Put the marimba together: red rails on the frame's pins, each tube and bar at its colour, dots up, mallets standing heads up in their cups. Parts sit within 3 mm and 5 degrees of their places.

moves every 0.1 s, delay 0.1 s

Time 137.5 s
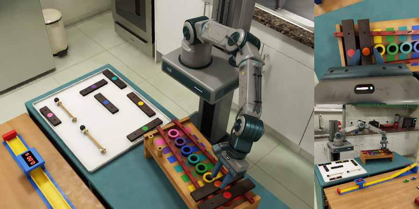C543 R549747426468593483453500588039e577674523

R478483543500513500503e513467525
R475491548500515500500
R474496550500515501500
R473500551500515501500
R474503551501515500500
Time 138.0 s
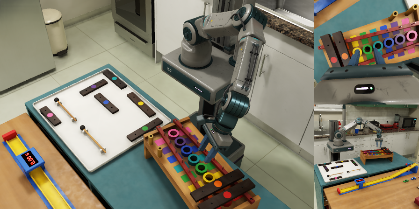C543 R537741450464593490476501597042e582657537

R474504550501514500500
R474505550501514501500
R475507550500515501500
R475509550500515500500
R474509549501515500500e500492509
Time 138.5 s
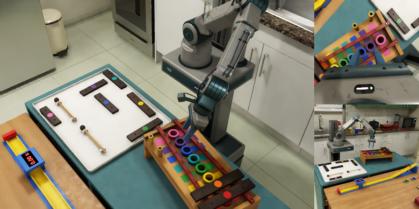C543 R523744477463593500503501600042e582648545

R474509549501514500500e500494507
R476511549500514500500
R476512549500514500500
R475512549501515500500
R475513548501515500500
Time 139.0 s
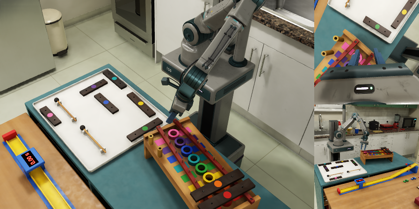C543 R508751506465593512533500595042e580645548

R476514548501514500500
R476515548500514501500
R477516547500514501500
R477517547500514500500
R477518547500513500500
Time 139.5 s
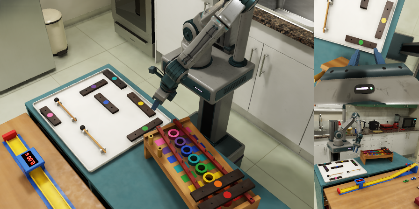C543 R495759532469593521556500583042e571644544

R477519546501513500500
R478521545501513500500
R478524544500513500500
R480526541500512500500
R483527536500511500500
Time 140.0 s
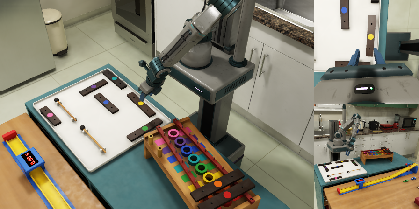C543 R484770554474593527573500568042e549647536

R488525525500508500500
R493521515500504500500
R497513506
R500505502
hold
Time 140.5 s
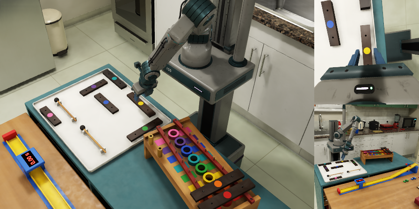C543 R479781564477593530579500561042e535651533

R500500500500501500500
hold
hold
R500506500499500500500
R500514499
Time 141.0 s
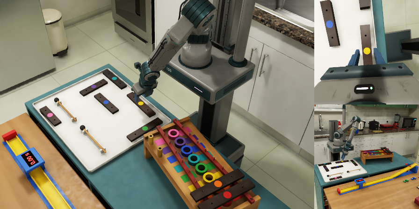C543 R479781564477593530580500560042e534651533

R500519499499500499500
R500520500
R500516500
R500511500
R500506500
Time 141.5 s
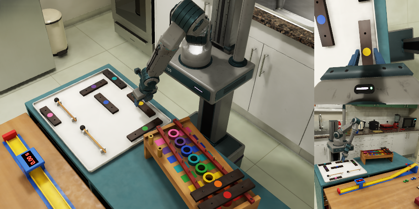C543 R479790564478593529580500560042e525656531

hold
hold
R500499500500500500460
R500500500500500500460
R500500500500500500460
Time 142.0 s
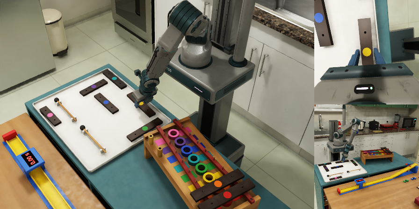C543 R479791564478593529580500560035e524657531

R500500500500500500490
R500500500500500500490
R500500500500500500490
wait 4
R500491500
R500480500
R502466497
R504457493500498501500
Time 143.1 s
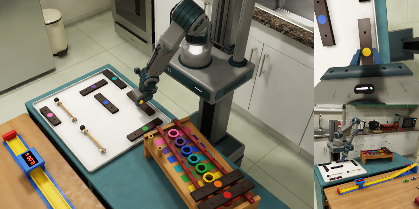C543 R479786564478593529580500560035e532651533

R508454483500494501500
R513457474500492500500
R516463466501489500500
R518469462501488501500
R520473458500487501500
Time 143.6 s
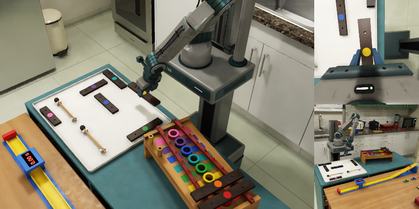C543 R485763551474593525570500571035e561642543

R521476457500486500500
R521480455500485500500
R522482454500485500500
R522484453500486500500
R522486453500485500500
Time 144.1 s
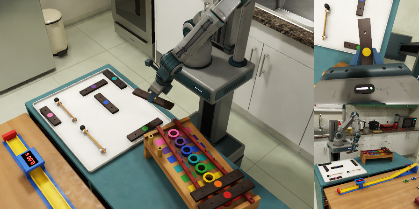C543 R497751527468593517549501587035e575641550

R523488453500485500500
R524489453500485500500
R524490452500485500500
R523491452500485500500
R524492452500484500500e507509493
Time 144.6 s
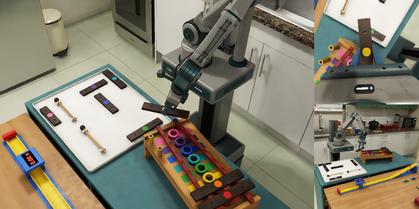C543 R510745501464593508523500597035e581643550

R524493452500484500500
R524495452500485500500
R524496451499485500500
R524496451499485500500
R525497452500484500500
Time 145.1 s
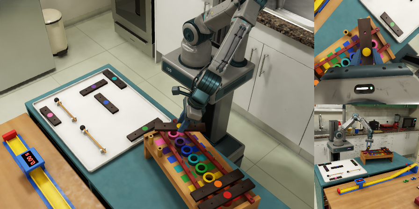C543 R523742475463593498494500600035e583649544

R525499452500484500500
R524500451500484500500
R524502451500485499500
R524504452499485499500e497524479
R523508456499486500500e498525480
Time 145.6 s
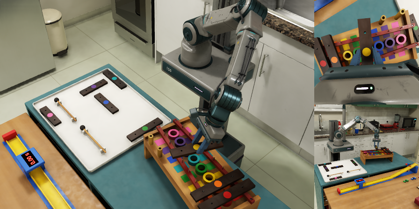C543 R537742448465593488466499594035e581660534

R520510463499488500500e496523481
R513511474499491500500
R506511486499495500500
R503507495
hold
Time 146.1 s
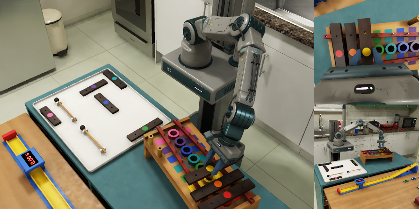C543 R545747434467593481451500587035e580668527

hold
hold
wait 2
R499501501501500499500
R499503501
R499505500
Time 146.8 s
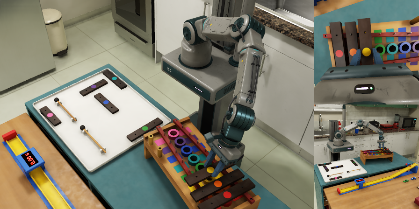C543 R544748434468593482451500587035e579668527

R500506500
R500505500
R500505501
R500505501
R500506501
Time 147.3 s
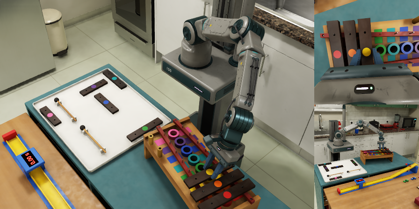C543 R544751434468593482451500587035e579670526

R500505500
R500505500
hold
hold
R500501501500500500510
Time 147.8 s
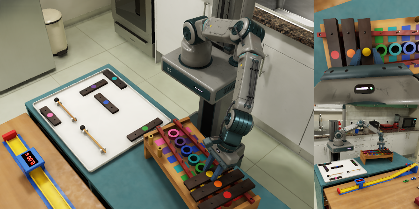C543 R544753434468593482451500587035e579670526

R500501501500500500504
R500499500
R500492500
R497486503
R491483513500499498500
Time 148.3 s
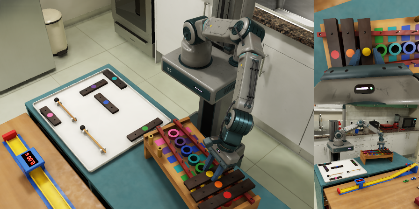C543 R544751434468593482451500587039e579669527

R484484524501498497500
R477486535502498496500
R472490541503498496504
R470493544503497496500
R469496545504497495500
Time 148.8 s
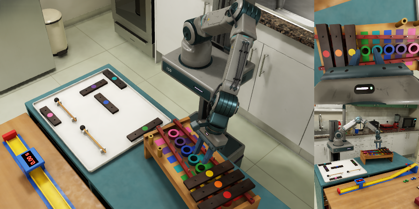C543 R533745450474595484448501585043e572651537

R470498546504498495500e479474519
R470500545504498495500e480477519
R471502545503497495500
R470503545503497495500
R469505545504498496500
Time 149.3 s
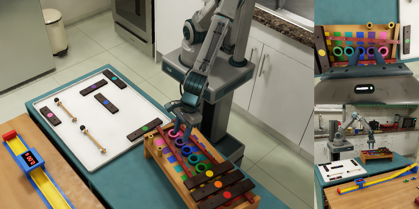C543 R515745477485598488443501582043e559638548

R470507544504498496500
R471509544504498496500
R471511544503498495500
R471514543503497495500
R472517543504497496500e477499501
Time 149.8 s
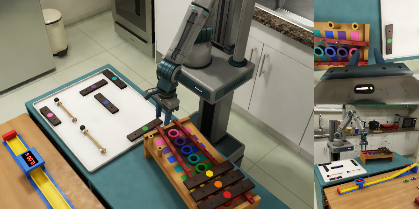C543 R501749499493599493440501580043e545632554

R473522541504498497500e478503496
R475527538503498497500e474507493
R478534533503498496500
R482540528503499497500
R488543518
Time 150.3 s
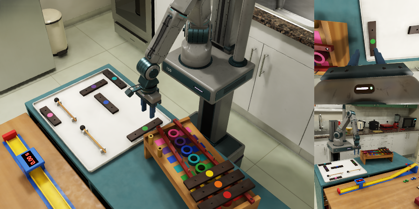C543 R487764519499600499437500577043e530637549

R494541509500499499500
R498531504
R499520501500500500500
R501510500
hold
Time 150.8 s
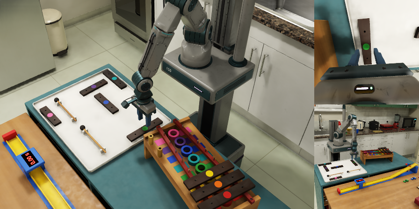C543 R485781522500600500436500577043e520645543

hold
hold
R499507500
R499514499
R499519499
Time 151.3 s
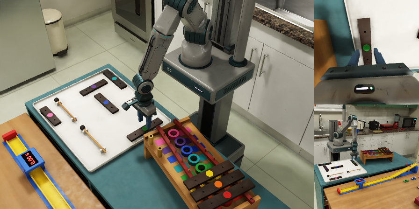C543 R485785522500600500436500577043e518647541

R501520500
R500517500
R500511500
R500505500
hold
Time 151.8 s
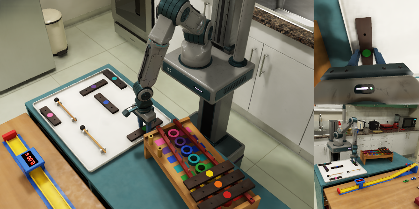C543 R485792522500600500436500577043e514652539

hold
R500500500500500500460
R500500500500500500460
R500500500500500500465
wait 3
R500491500
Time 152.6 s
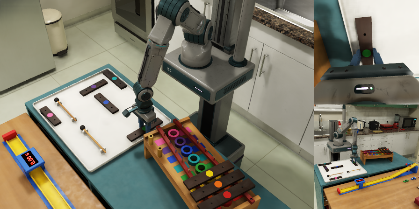C543 R485792522500600500436500577035e514652539

R500479500
R501464499
R502453497500501500500e532473517
R506449491e537473518
R510451485500501500500
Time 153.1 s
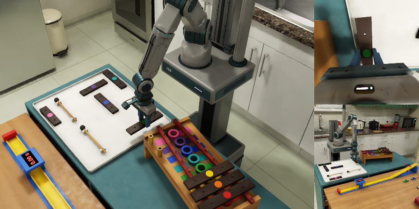C543 R486775521500600499437501577035e527640546

R515455477500502500500
R519460470500502500500
R524467465501502501500
R526472462501503501500
R527477459500503500500
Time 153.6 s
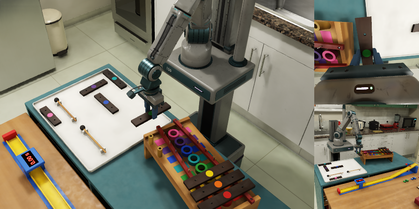C543 R496753506500600500439500579035e542634551

R528481458499503500500
R529486457500503500500
R530489456500503500500e519513484
R531492455499503500500e518515482
R531494455499503500500e516517481
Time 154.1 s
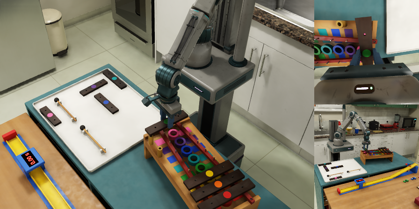C543 R512745483500600500444500583035e552639545

R530496455500503500500
R530498455500503500500
R531501455499503500500
R531504456499503500500
R528507458500503500500
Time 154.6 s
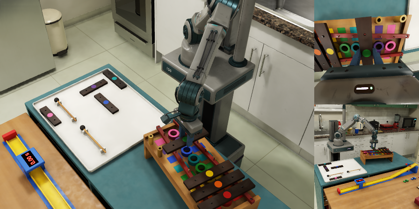C543 R529743459500600500449500586035e558652532

R524509463
R517510475499502499500
R510509486
R504505494
hold
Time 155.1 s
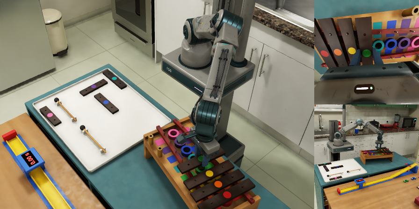C543 R539748444500600500452500588035e560663525

hold
R499500501
hold
R499502501
R500503502500499500500
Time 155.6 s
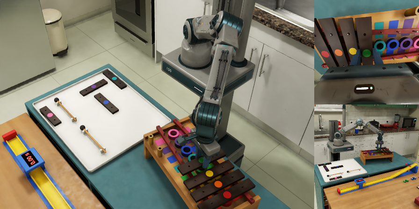C543 R538749444500600500452500588035e560663525

R500505501
R500505500
R499505500
R499505501
R500506501
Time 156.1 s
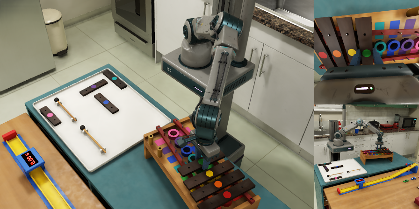C543 R538751444500600500451500587035e560663524

R500506501
R500505501e503503499
R500504501e503503499
R500503500e501502499
R500499500
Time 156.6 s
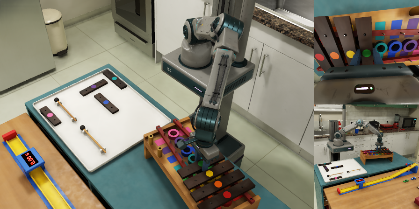C543 R539754444501600500451501587035e560665524

hold
hold
hold
hold
hold
R500500500500500499510
